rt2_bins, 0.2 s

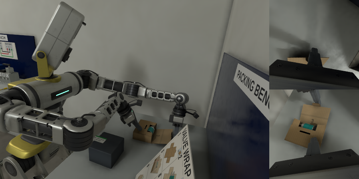R 423 183 920, 51 31 -80, 52 -85 0, 0. L 606 236 885, 1 -28 -96, 5 -96 28, 0. Base. Camera 637 -495 1382, -33 88 -33, 93 37 5

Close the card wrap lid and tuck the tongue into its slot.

0 128 128 128 128 128 128 255 121 127 126 128 128 128 255 128 128 128
